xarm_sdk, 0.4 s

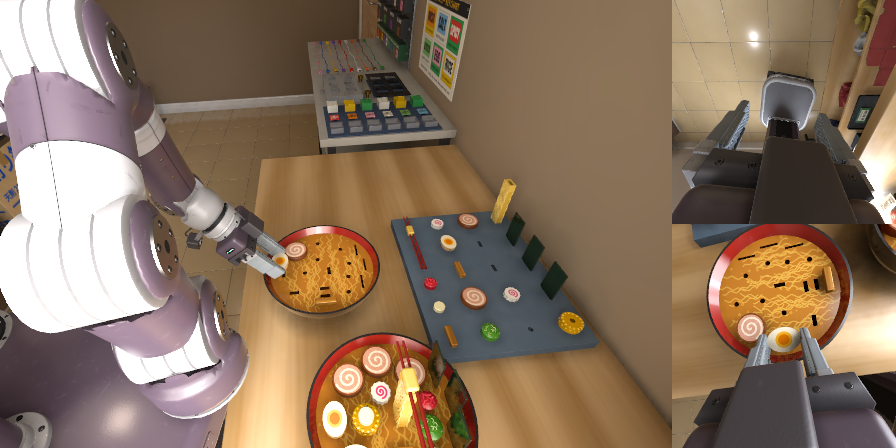R 296 -234 107, 11 -57 -82, -98 -19 0, 44. L 341 78 78, 0 0 -100, 0 -100 0, 94. Base. Camera -128 -409 594, 74 9 -67, 9 -100 -3
right.set_servo_cartesian([296.4, -234.3, 106.9, -179.8, -35.3, -79.3])
right.set_gripper_position(400)
left.set_servo_cartesian([341.2, 78.3, 78.0, 180.0, 0.0, 0.0])
left.set_gripper_position(850)
base.move(0.0, 0.0, 0.0)

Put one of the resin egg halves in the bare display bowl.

right.set_servo_cartesian([295.9, -236.3, 103.0, -179.6, -35.7, -79.4])
right.set_gripper_position(311)
left.set_servo_cartesian([341.0, 78.2, 78.1, 179.9, 0.0, 0.0])
